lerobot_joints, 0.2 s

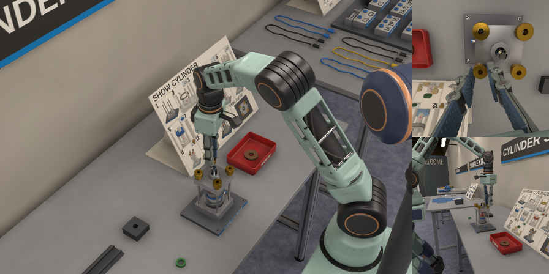R joints -19 30 -40 105 23 54 136, 489 -103 183, -1 -1 -100, -22 97 0, 23. Torso joints 371. Camera -104 858 1289, 40 -62 -67, -85 -53 -1
{"j1.pos": -18.9, "j2.pos": 29.9, "j3.pos": -40.1, "j4.pos": 104.9, "j5.pos": 22.6, "j6.pos": 54.1, "j7.pos": 136.1, "grip.pos": 17, "t1.pos": 371.0}

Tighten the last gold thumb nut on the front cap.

{"j1.pos": -18.9, "j2.pos": 29.9, "j3.pos": -40.1, "j4.pos": 104.9, "j5.pos": 22.7, "j6.pos": 54.1, "j7.pos": 136.4, "grip.pos": 10, "t1.pos": 371.1}
